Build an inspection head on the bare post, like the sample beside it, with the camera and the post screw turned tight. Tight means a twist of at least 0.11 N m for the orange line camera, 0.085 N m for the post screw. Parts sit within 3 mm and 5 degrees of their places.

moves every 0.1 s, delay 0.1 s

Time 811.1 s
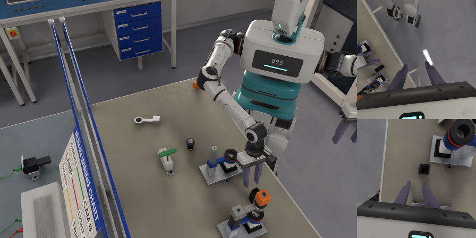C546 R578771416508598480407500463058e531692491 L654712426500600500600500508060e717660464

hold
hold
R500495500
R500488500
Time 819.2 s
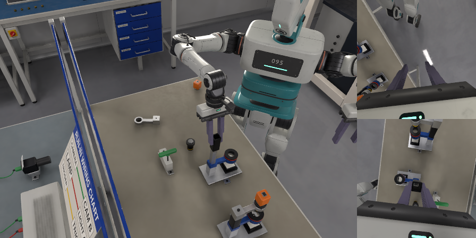C546 R537724433509598480408500461029e503670516 L654712426500600500600500508060e717660464

R500506500
R500505500
hold
hold
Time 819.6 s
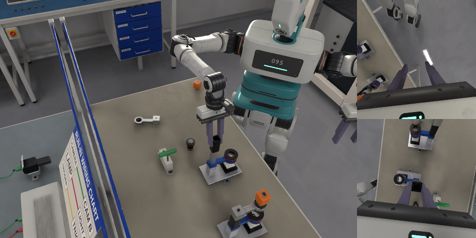C546 R537726433509598480408500461029e503671516 L654712426500600500600500508060e717660464

R500508500
R500518500
R500525500
R500529500
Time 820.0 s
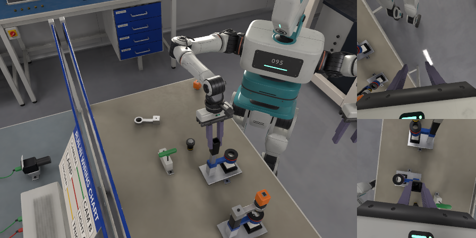C546 R537733433509598480408500461029e501674516 L654712426500600500600500508060e717660464

R500530500
R500529500
R500523500
R500515500
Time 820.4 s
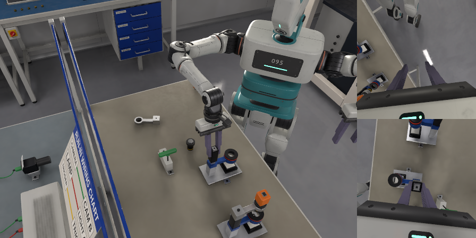C546 R537745433509598480408500461029e500680516 L654712426500600500600500508060e717660464

R500509500
R500506500500499500515
hold
hold
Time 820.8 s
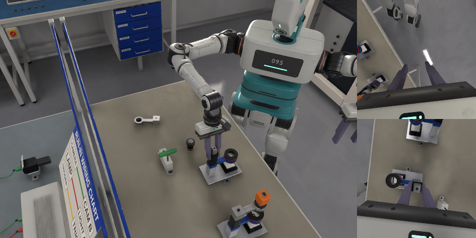C546 R537748433509598480408500460029e500681515 L654712426500600500600500508060e717660464

hold
hold
hold
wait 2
R500488500
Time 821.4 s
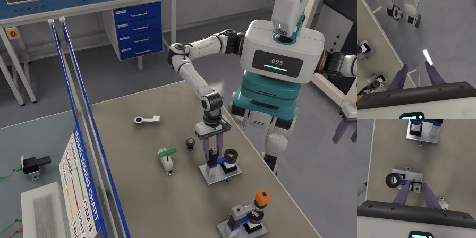C546 R537748433509598480408500460044e500681515 L654712426500600500600500508060e717660464

R499475501
R494464507501495501500
R487463516502489501514
R478477528503486501500
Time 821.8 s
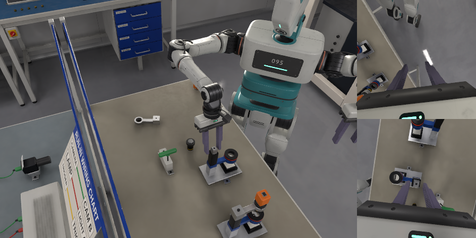C546 R534734437509598482412500453044e499676518 L654712426500600500600500508060e717660464

R470496538503484502500e480499531
R466508541503483502500e478505536
R467514541503483502500e480509536
R468517541503483502500
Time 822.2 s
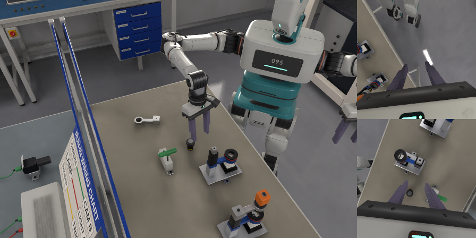C546 R520736454510599488426499432058e490678534 L654712426500600500600500508060e717660464

R467518540503483502500
R467519540503483502500
R467519540503483503500
R467518539503483503500
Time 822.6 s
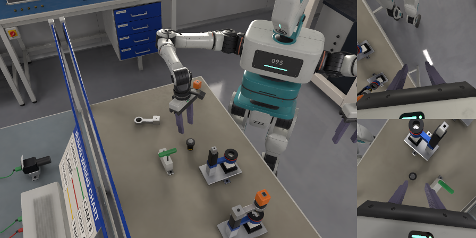C546 R506744472509599493447499415058e484683550 L654712426500600500600500508060e717660464

R467518539503483503500
R467518540502484503500
R466518539501484503500
R466518539501483503500
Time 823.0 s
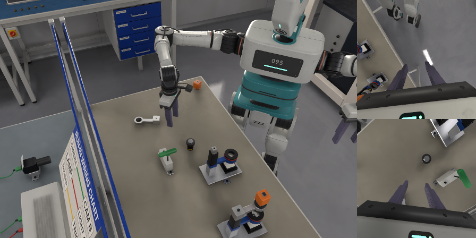C546 R491752490506600498470499405058e483689566 L654712426500600500600500508060e717660464

R467517539501483504500
R469517537501484504500
R471515533501485503500
R478512525501490502500
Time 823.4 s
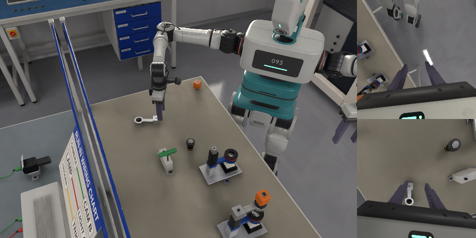C546 R477760506501600499494499400058e485692581 L654712426500600500600500508060e717660464

R486508517501495501500
R493504508
R498501502
hold
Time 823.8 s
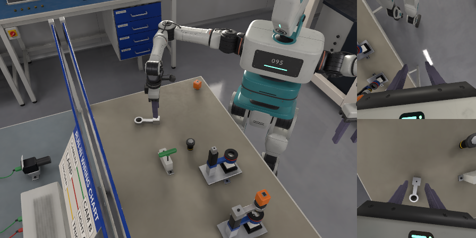C546 R473762511500600500499500400058e486693585 L654712426500600500600500508060e717660464

hold
hold
R500500500
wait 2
R499508500
R499518500
R499524500500499500500
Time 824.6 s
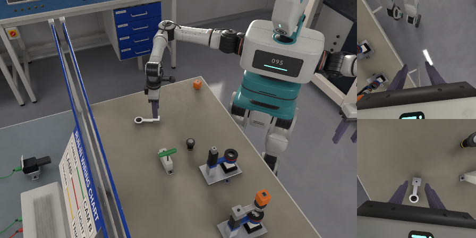C546 R473766511500600500499500400058e486693585 L654712426500600500600500508060e717660464

R499526500
R500521500
R500515500
R500508500
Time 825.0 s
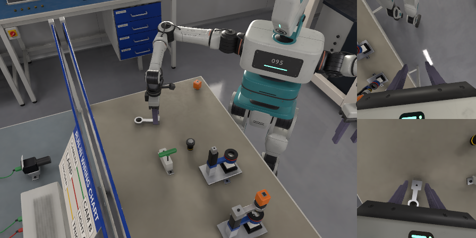C546 R473775511500600500500500400058e485694583 L654712426500600500600500508060e717660464

hold
hold
R500500500499500500460
R500500500499500500460
R500500500500500500460
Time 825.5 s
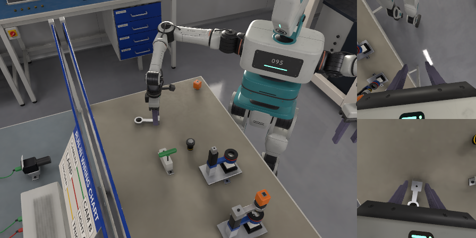C546 R473776511500600500499500400058e485694584 L654712426500600500600500508060e717660464

hold
R500500500500500500460
hold
hold
hold
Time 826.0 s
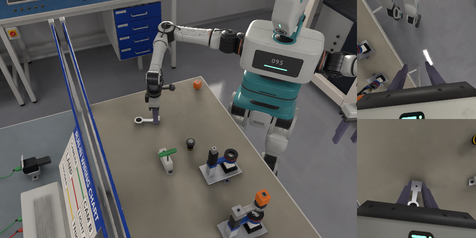C546 R473776511500600500500500400033e485694584 L654712426500600500600500508060e717660464

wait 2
R502490498500506500500
R506479493500513500500
R514471483500521501500
R522469474501529500500e495492478 Le500500500
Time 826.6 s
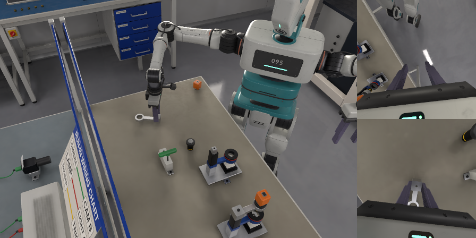C546 R476768507500600499480499402033e485693582 L654711426500600500600500508060e717660464

R526470469501533500500e495488471
R527472467500534500500e496488469
R528474467500534500500e497490467
R528475466499534500500e499490465
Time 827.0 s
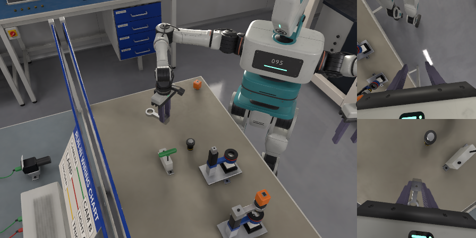C546 R487755493500600500434500425033e483688568 L654711426500600500600500508060e717660464

R529476465499534500500e501488464
R529476465500534500500e504485461
R529476466500534500500e506486462
R529476466500534501500e509486461
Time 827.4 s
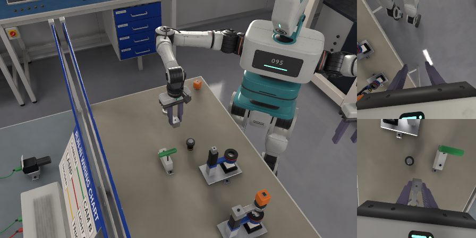C546 R500744478500600500405500467033e484682551 L654712426500600500600500508060e717660464

R529476466500534500500e512484461
R529476465499534500500
R528475466499534501500
R528476466500534501500
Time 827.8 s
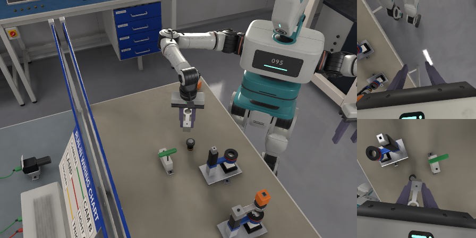C546 R513734462500600500402500519033e491675533 L654712426500600500600500508060e717660464

R529476465499534500500
R530476465499534500500
R530478465499534500500
R530483465500534500500
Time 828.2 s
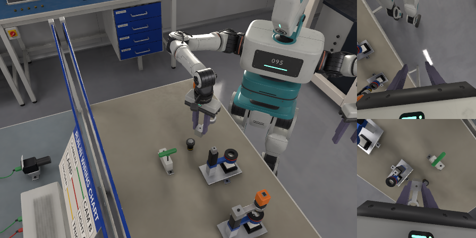C546 R526723447500600500425500566033e503669517 L654712426500600500600500508060e717660464

R528493466500532501500
R525503470499528501500
R516511481499519500500
R506514492499510500500
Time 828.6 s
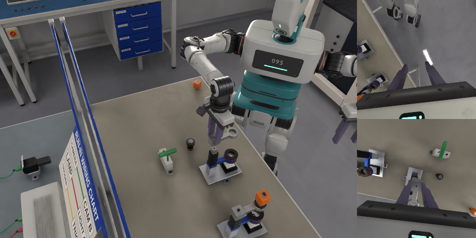C546 R537724434499600500458499591033e515668505 L654712426500600500600500508060e717660464

R501510498
hold
hold
hold
hold
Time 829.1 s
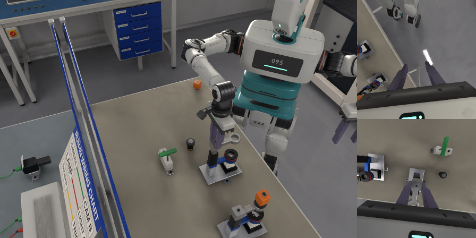C546 R537726434499600500460500592033e515669505 L654712426500600500600500508060e717660464

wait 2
R500500500
R499502500501500499500
R499504499
R500504499
R501505500
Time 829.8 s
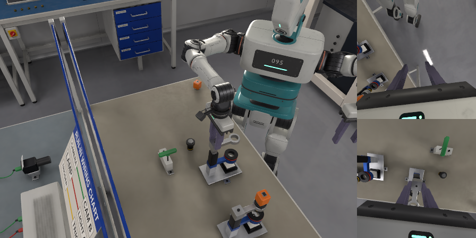C546 R537728433500600501460500592033e515670504 L654712426500600500600500508060e717660464

R500505501
R500505500
R500505500
hold
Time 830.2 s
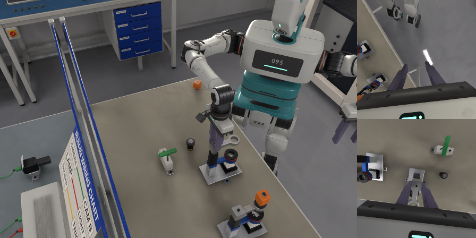C546 R537730433500600501460500592033e514671504 L654712426500600500600500508060e717660464

hold
hold
R500503500
R500507500
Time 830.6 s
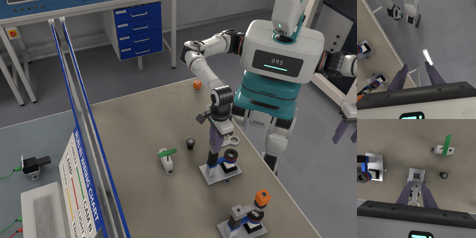C546 R537731433500600500460500592033e514671504 L654712426500600500600500508060e717660464

R500509500e499500501
R500507500
R500505500
R500505500500500500512
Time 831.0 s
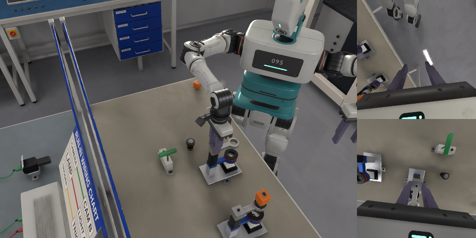C546 R537734434500600501460500592033e514672505 L654712426500600500600500508060e717660464

hold
hold
hold
hold
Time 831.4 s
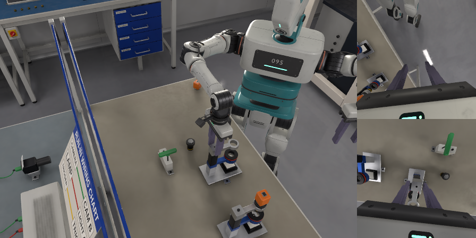C546 R537735434500600501460500592045e514672505 L654712426500600500600500508060e717660464

hold
R500489500500498500500
R498479501500494500480
R488476505499482500500
R476481509500471500500
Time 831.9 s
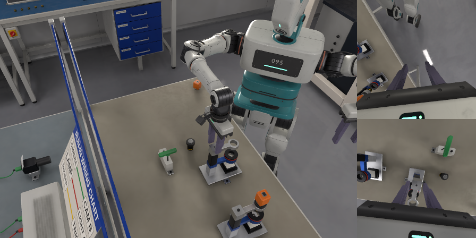C546 R536729434500600500453500588045e513669506 L654712426500600500600500508060e717660464

R467492512500466500500
R464505514500465500500
R464513515500464500500
R464516514500464500500
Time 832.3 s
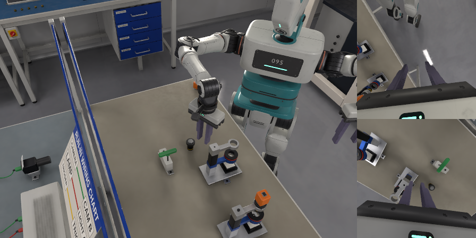C546 R522727440500600500415500553025e504672513 L654712426500600500600500508060e717660464

R465518513501465500500
R465519513501465500500
R466519513500465500500
R466520513500465500500
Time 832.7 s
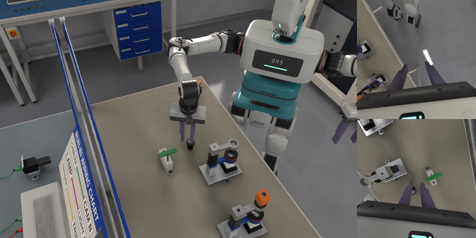C546 R506735446500600501400500502025e497677521 L654712426500600500600500508060e717660464

R466521513500464500500
R467522513500465500500
R471523512500467500500
R475523509500470500500
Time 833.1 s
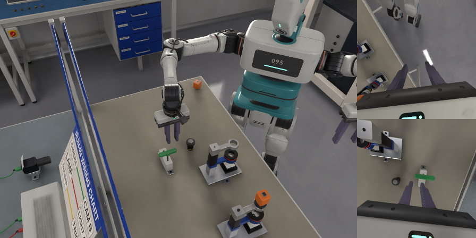C546 R491745451500600500413501450025e492683527 L654712426500600500600500508060e717660464

R484520506500479500500
R491515504500489500500
R496508502
hold
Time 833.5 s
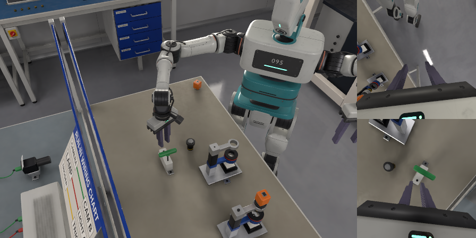C546 R485753454501600501430501429025e491686529 L654712426500600500600500508060e717660464

hold
hold
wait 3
R501509499e500501501
R501518498499499501500e500502499
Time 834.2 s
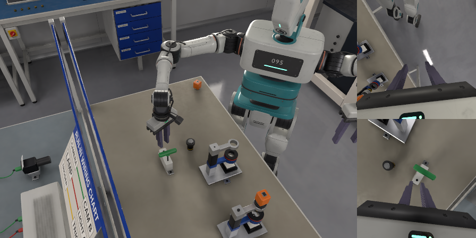C546 R485753454500600500429501429025e491686528 L654712426500600500600500507060e717660464

R500524499e499507501
R500525499500500500500
R500522500
R500516500
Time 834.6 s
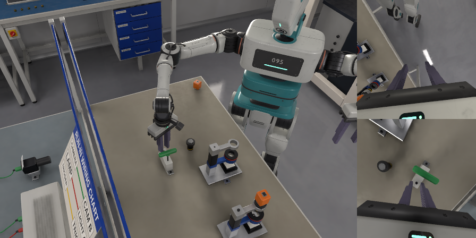C546 R485764453500600500430500429025e491690528 L654711426500600500600500507060e717659464

R500507500
R500502500
hold
R500500500500500500474
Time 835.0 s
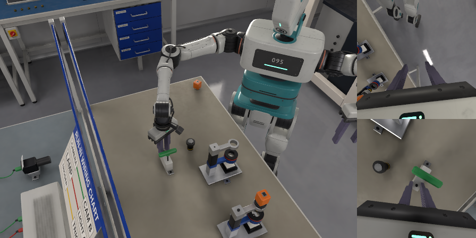C546 R485767453500600500430500429025e491691528 L654712426500600500600500508060e717660464

hold
hold
hold
hold
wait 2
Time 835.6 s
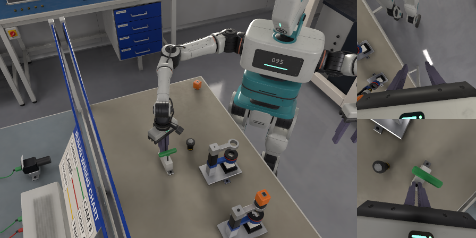C546 R485767453500600500430500429008e491691528 L654712426500600500600500508060e717660464

hold
R500490500500498500500
R500478500500493500500
R501468500500482500500
R502463499500471500500
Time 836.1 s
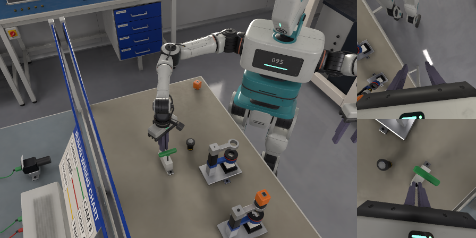C546 R485758453500600500441500420008e491688528 L654712426500600500600500508060e717660464

R504461498500466500500
R507461497501466500500
R511461496501466500500
R515462495500465499500
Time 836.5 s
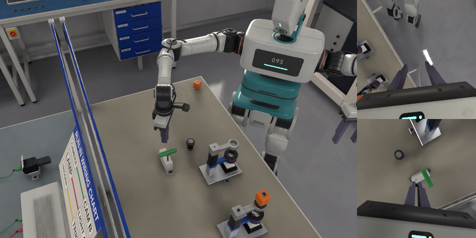C546 R488741452500600500489500401008e492681527 L654712426500600500600500508060e717660464

R518465493500465500500
R522469491500465500500
R528474490501466500500
R532479488501466500500
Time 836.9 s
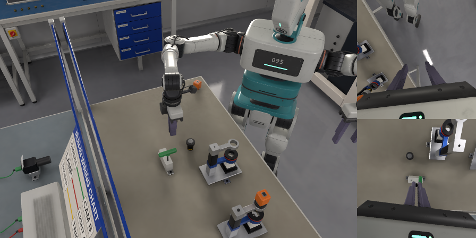C546 R498727448500600500541500409008e496676522 L654712426500600500600500508060e717659464

R534485487500465500500e515490485
R536490487500465500500e515492485
R538494486500466500500e516495483
R538497485500466499500
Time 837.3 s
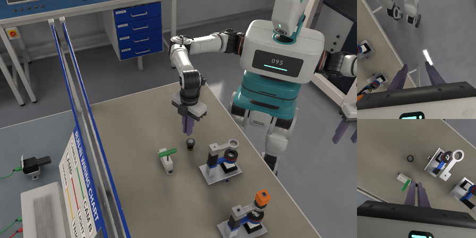C546 R512722443499600500578501438008e501673517 L654711426500600500600500508060e717660464

R538500486500466499500
R537501486500466500500
R535503487499467500500
R531507489499471499500
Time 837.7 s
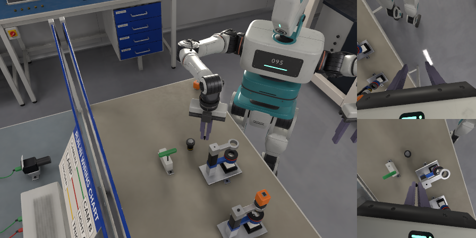C546 R531722436500600500600500492008e511672507 L654712426500600500600500508060e717660464

R522510492500481500500
R512511495500490500500
R505507498
hold
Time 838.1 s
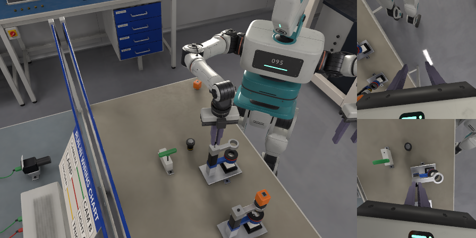C546 R537726434500600500599500512008e514674504 L654712426500600500600500508060e717660464

R499500500500500500500
hold
R500500500
hold
hold
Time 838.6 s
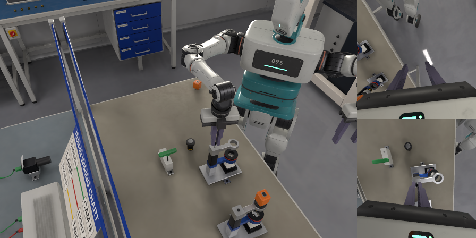C546 R537726434500600500599500512008e514674504 L654712426500600500600500508060e717660464

R500501500
R500502500
R499504500
R499505500
R500505500
